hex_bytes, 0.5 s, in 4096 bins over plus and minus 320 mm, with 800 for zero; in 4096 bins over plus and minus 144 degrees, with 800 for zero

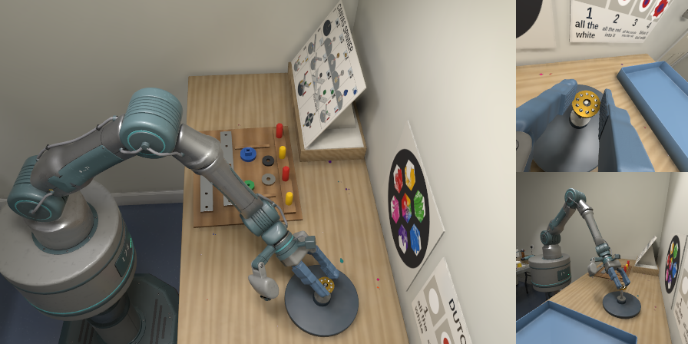R 167 1140 480, 64 55 -53, -59 -8 -80, 41. Base. Camera 1260, 0 80 60, 100 0 0

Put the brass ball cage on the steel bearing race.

7E27FE814800800800A7C800800800
